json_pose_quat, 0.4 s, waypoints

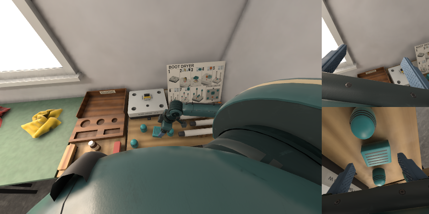R 359 -204 847, 21 25 -95, -78 62 -1, 86. L 424 144 1419, 80 -57 -18, -59 -71 -38, 110. Base. Head -32 50. Camera 95 -40 1419, 54 -33 -77, -52 -85 0
{"right": {"position": [0.359, -0.204, 0.847], "rotation": [0.152, -0.428, 0.888, 0.066], "gripper": 0.086}, "left": {"position": [0.424, 0.144, 1.419], "rotation": [0.070, 0.671, -0.373, 0.637], "gripper": 0.110}, "base": [0.000, 0.000, 0.000], "head": [-0.552, 0.880]}

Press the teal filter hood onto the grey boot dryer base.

{"right": {"position": [0.372, -0.186, 0.802], "rotation": [0.150, -0.421, 0.892, 0.068]}}
